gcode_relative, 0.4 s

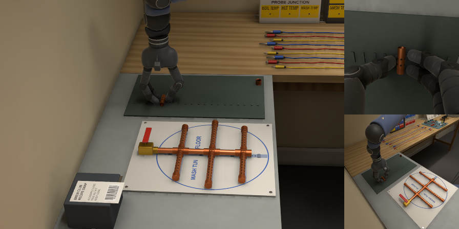R 949 -114 29, 0 0 -100, 88 47 0, 19, tips 0 -21 177, 15 20 178, -15 20 178. Base. Camera -17 1129 913, 51 -68 -52, -82 -58 -5

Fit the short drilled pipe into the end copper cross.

G91 G1 X-0.1 Y0.5 Z-0.6 A0.0 B0.0 C0.0 S13.8
M100 (thumb) 0.0 4.2 0.7
M100 (index) 0.0 -3.9 0.4
M100 (middle) 0.0 -4.1 0.0
